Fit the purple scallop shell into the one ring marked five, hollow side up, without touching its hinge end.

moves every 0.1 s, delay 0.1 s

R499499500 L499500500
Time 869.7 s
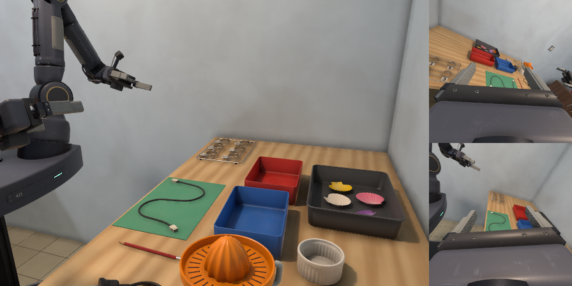C518 R424536405543512589585461464110e343478374 L434537540582510443452459423110e364464539

R499497500 L499497500e500497500
R499490501e500490500 L499490501e500490500
R499482501e500482500 L499482501e500483500
R499478501e500479500 L499478501e500479500
R499481500e501481499 L499481500e501480501
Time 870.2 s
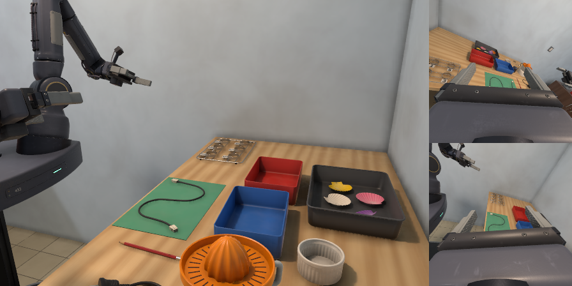C518 R424530405543512589585461464110e343472374 L433530541582510443452459423110e364458539

R499487500e501487499 L499487500e501486501
hold
hold
hold
hold
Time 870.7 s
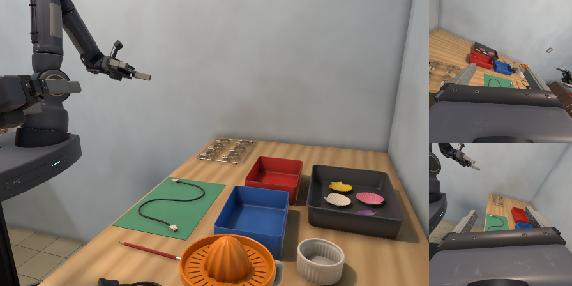C518 R424527405543512589585461464110e343469374 L433527540582510443452459423110e364454539

hold
B501500498
B506502489
B513504476
B521505462
B528506451
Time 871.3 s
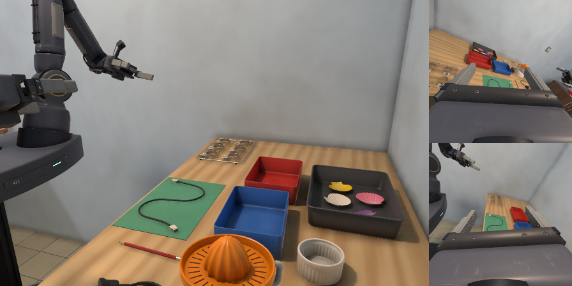C518 R424526401547512587583461460110e342469373 L440527536579510440448459425110e373454537

B534507440
B538508432
B541509426
B543509422
B544509421
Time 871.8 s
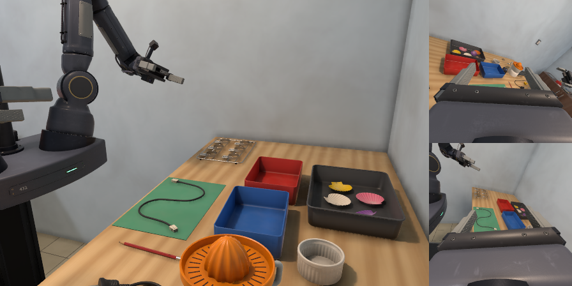C518 R424526382564512576573461444110e338469371 L467527510565510425434459437110e400454526

B542509425
B541509427
B536508436
B532507442
B524506455
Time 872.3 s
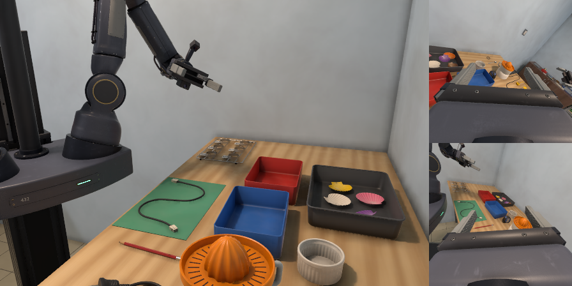C518 R417527355583512554554461425110e331469371 L495527466540511409419459459110e437454499

B519504466
B511503481
hold
hold
hold
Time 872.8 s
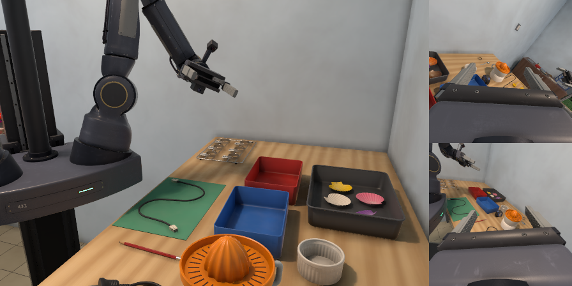C518 R413527348588512547547461421110e329468371 L501527452533510406415459466110e444454492

hold
hold
hold
hold
L512507498503499500468
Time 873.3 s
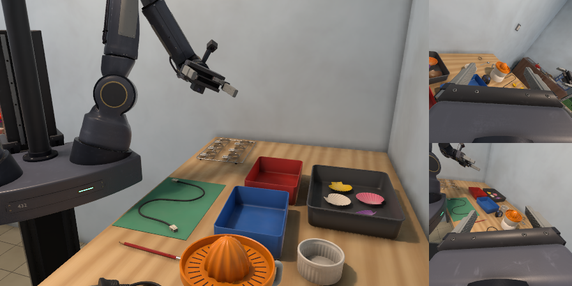C518 R413527348588512547547461421110e329469371 L500527452533510406415459466110e444454492

L526516495506498500500
L538524493509498501500
L545528493510497501500
L548529492511496501500
L547529492511496501500
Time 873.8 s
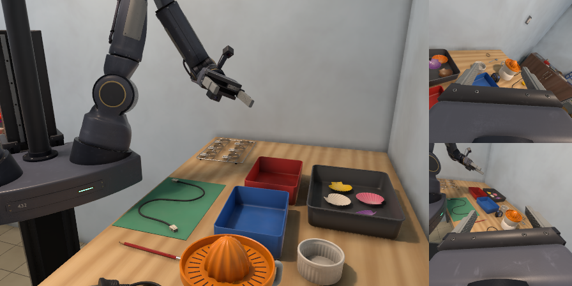C518 R413527348588512547547461421110e329469371 L517538449536523409417463458082e458458493

L548529492512496500500
L548529492512496500500
L548529492512496501500
L548529493512496501500
L548529493511496501500
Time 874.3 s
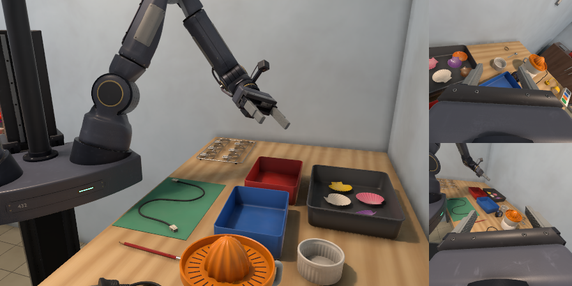C518 R413527348588512547547461421110e329469371 L542553444540541418420472447078e475466491

L548529493511496500500
L548529493512496500500
L547528493512496500500
L547530493511497501500
L545530494510497501500
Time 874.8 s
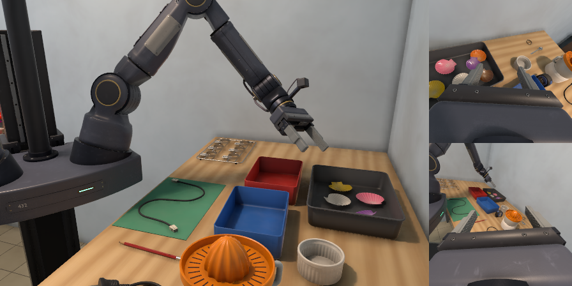C518 R413526348588512547547461421110e329469371 L568569439544557431424483438078e492478483

L543530494510497500500
L540529494509497500500
L535527495508497500500
L530524496507497500500
L524519497506498500500
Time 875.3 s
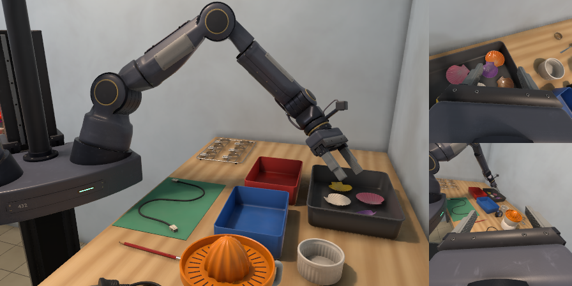C518 R413527348588512547547461421110e329468371 L587583436545567441426491433078e502491474

L518514498504498500500
L510507500502499499500
hold
hold
hold
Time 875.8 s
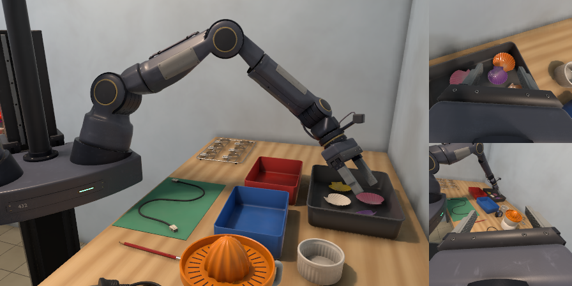C518 R413526349588512547547461421110e329468371 L595590434547570446428495431078e507499469

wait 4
L498498501
hold
hold
L499499500
hold
L499505500
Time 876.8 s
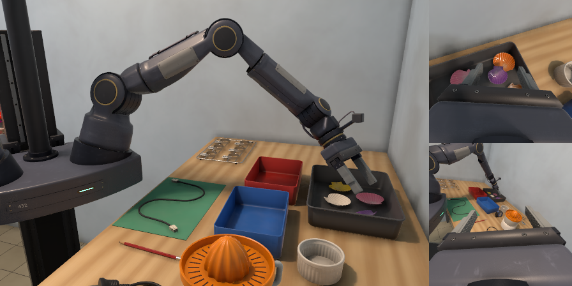C518 R413526348588512547547461421110e329468371 L595590434547570447428496431078e507499469

L499516500500500501500
L500523500
L500524500
L500522501
L499521501
